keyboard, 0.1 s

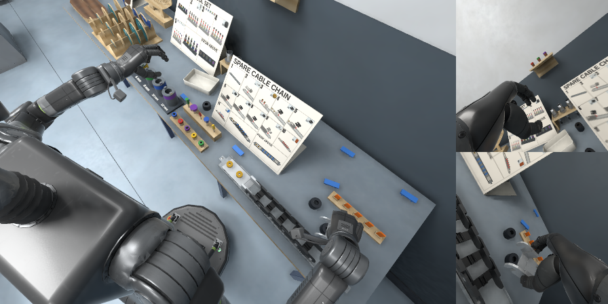R 302 689 81, 23 97 -11, 45 0 89, 52, tips 15 14 125, 24 80 125, 6 81 125, -10 43 56, -22 42 51. L -247 487 593, 50 71 50, -50 71 -50, 41, tips 15 -19 124, 24 -75 125, 6 -74 125, -10 -40 66, -22 -39 59. Base. Camera 817, -3 88 46, 100 3 0

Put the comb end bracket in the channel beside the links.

R> a4 f6 s21 e5 x15
